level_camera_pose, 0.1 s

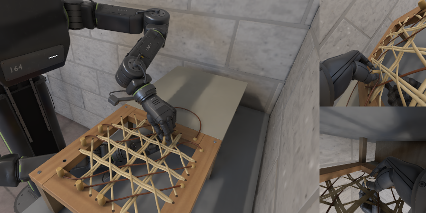R 7 399 387, 64 -67 -36, 73 41 55, 7, tips 12 25 104, 13 53 105, 5 36 62, -8 34 55, -18 33 50. L 27 363 383, 28 95 -14, -60 29 74, 2, tips 13 -29 104, 13 -50 105, 6 -38 52, -9 -36 47, -18 -35 43. Base. Camera 1261, 2 56 83, 100 -3 0
R502600347564433464573541555007t500500500i500500500m500500500r500500500l500500500 L507591346528595486440529574002t500500500i500500500m500500500r500500500l500500500 B500500500

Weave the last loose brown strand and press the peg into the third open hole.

R504598345563431463574539555007t500501500i500499500r500500499 L507591346528595486440529574000t500491497i501508497r500501500
